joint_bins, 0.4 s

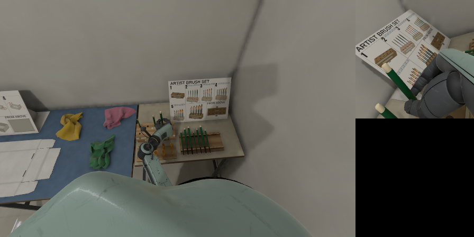R joints -69 1 89 -66 -56 151, 439 468 896, 51 75 -42, 82 -57 -1, 0, tips 20 42 149, 22 69 150, 9 53 81, -13 49 72. Torso joints 707. Base. Head 40 54. Camera 86 47 1677, 45 37 -81, 64 -77 0

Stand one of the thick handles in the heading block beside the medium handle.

128 130 114 120 133 142 0 128 127 128 128 129 129 128 128 128 128 127 129 128 128 128 128 128 128
